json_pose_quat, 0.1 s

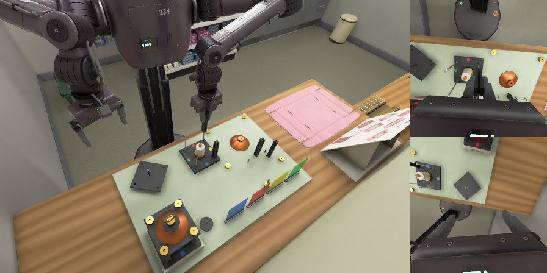R 403 -248 322, 0 0 -100, 41 -91 0, 110. L 356 103 196, 0 0 -100, -15 99 0, 16. Base. Camera 880 -174 818, -55 30 -78, 41 91 6
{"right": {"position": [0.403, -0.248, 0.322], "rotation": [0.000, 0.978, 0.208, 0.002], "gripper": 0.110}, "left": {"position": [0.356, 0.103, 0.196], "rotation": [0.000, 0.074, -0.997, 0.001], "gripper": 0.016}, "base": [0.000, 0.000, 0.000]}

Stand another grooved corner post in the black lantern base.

{"left": {"position": [0.356, 0.103, 0.154], "rotation": [-0.001, 0.074, -0.997, 0.002], "gripper": 0.010}}
